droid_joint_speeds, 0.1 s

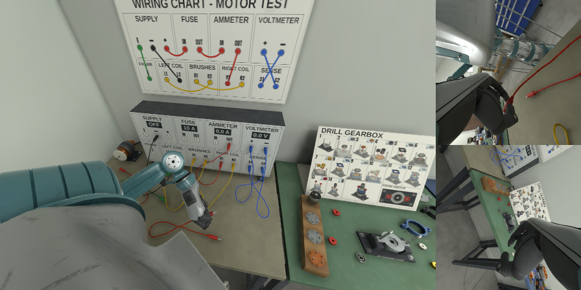R joints -8 30 25 130 52 -83 -51, 376 -371 162, 30 -25 -92, 66 75 0, 11, tips 18 28 106, 17 66 108, 6 43 74. L joints -21 35 17 123 86 -91 -120, 264 271 95, 44 -27 -85, 52 86 0, 2, tips 18 -34 106, 19 -57 107, 7 -44 63. Torso joints 406. Base. Head 46 40. Camera 98 61 632, 53 55 -65, 72 -70 0

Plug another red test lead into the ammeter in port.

[0.00, 0.00, 0.00, 0.00, 0.00, 0.00, 0.00, 0.88, 0.000, 0.000, 0.000, 0.000, 0.000, 0.000, 0.000, 0.000, 0.000, 0.14, -0.05, 0.43, -0.01, -0.12, 0.28, 0.85, 1.00, 0.000, 0.000, 0.000, 0.002, -0.010, 0.010, 0.000, 0.000, 0.000, 0.000, 0.000, 0.000, 0.00, 0.00, 0.00]
